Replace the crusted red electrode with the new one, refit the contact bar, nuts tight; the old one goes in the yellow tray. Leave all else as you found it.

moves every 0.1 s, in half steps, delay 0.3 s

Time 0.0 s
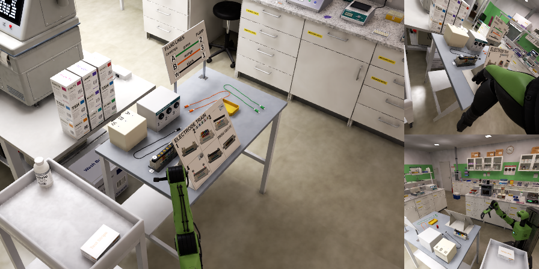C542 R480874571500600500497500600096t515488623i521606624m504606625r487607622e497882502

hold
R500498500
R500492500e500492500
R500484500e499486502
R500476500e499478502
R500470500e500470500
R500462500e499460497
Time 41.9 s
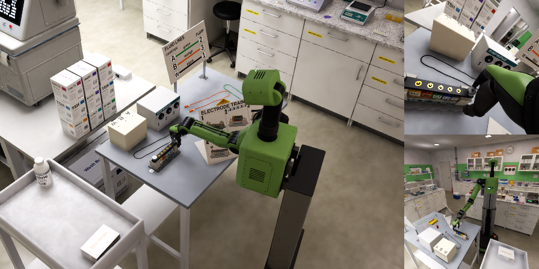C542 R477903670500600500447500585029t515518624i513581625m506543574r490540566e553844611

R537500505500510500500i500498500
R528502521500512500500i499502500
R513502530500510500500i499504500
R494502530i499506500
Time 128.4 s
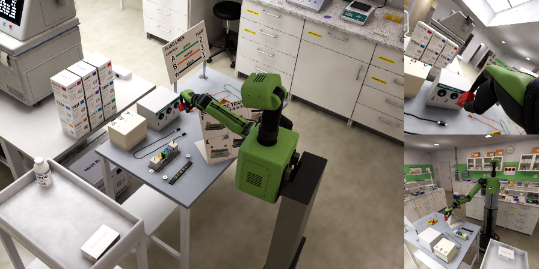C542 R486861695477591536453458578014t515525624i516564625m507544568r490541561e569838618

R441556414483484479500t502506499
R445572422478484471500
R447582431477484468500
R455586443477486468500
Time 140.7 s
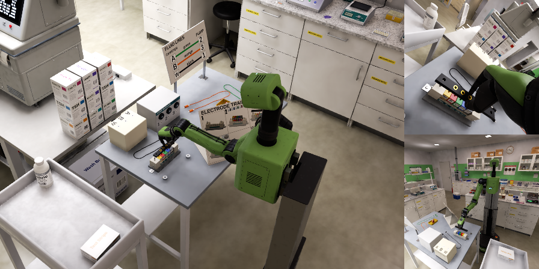C542 R465894658504599513420495560009t515529624i516561625m507545563r490543556e544842599

hold
hold
hold
hold
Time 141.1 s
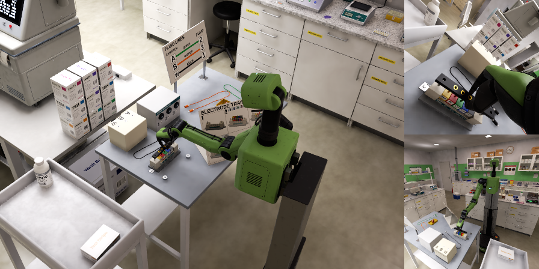C542 R464898658504599513419496559009t515529624i516561625m507545563r490543556e544842599

R500506500499502502500
R497510501
R497512501499502502500
R497512501499502502500
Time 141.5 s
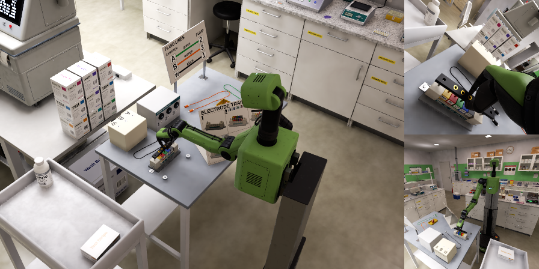C542 R464898658504599513419496559009t515529624i516561625m507545563r490543556e544842599

R500512500
R500510500
hold
hold
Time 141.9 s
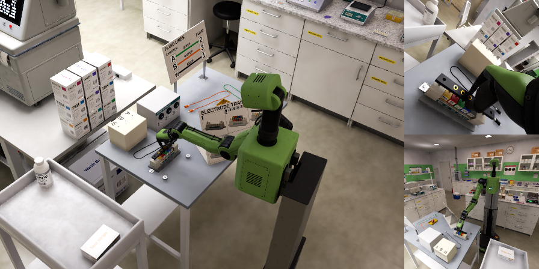C542 R464901659503599512420495560009t515529624i516561625m507545563r490543556e543842600

hold
hold
hold
hold
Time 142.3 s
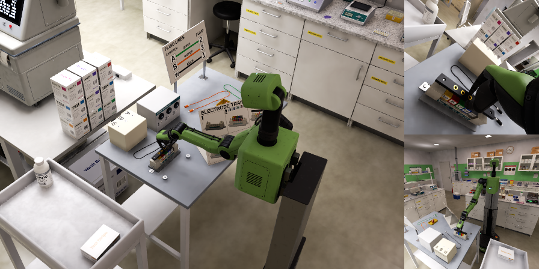C542 R464902659503599512420495560009t515529624i516561625m507545563r490543556e543841600

R498506499
R498514499
R498514499500500500500
R498512499
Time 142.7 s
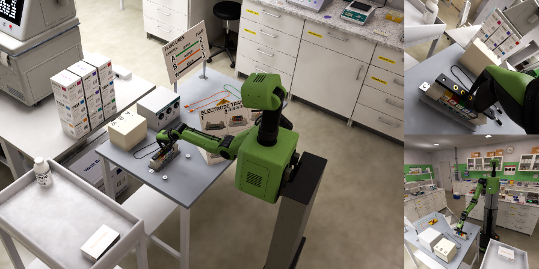C542 R464902659503599512420495560009t515529624i516561625m507545563r490543556e542841600

R500512500
R501512498
R500508500
R500502500500502500500
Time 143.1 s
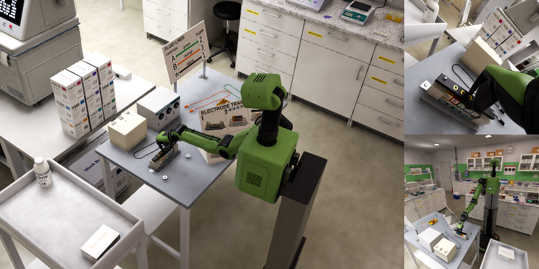C542 R464905659503599512420495560009t515529624i516561625m507545563r490543556e541840600

hold
R500502500500500500500
hold
hold
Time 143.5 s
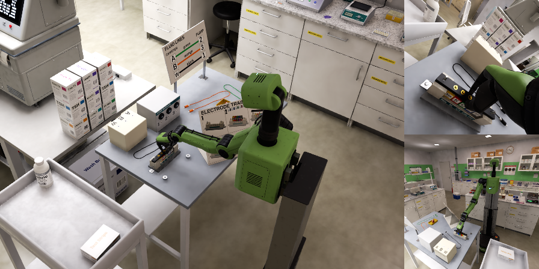C542 R464906659502599511420495560009t515529624i516561625m507545563r490543556e541840600

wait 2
Rt501506499i500494499
Rt501500500i500499500
Rt500498500i500501500
R500498500t500497500i500503500
R500488500t500496500i500504500
R500474500t500493500i500509500m500500502r500499502
R501454494t500492500i500511500m500499505r500499505
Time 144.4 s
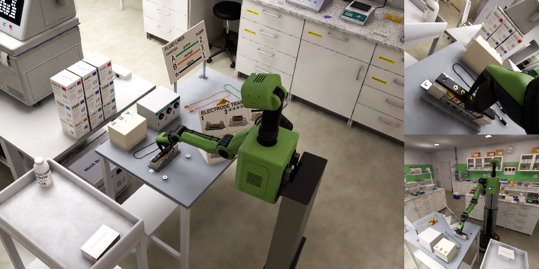C542 R464907659502599511420495560011t515527625i516563626m507545563r490543556e541840600

R502438479501500503500m500500506r500499505
R508444442502496512500t500497500m499500506r500499505
R511466404500492515500m499500506r500499505
R513502386493490510500r500499505
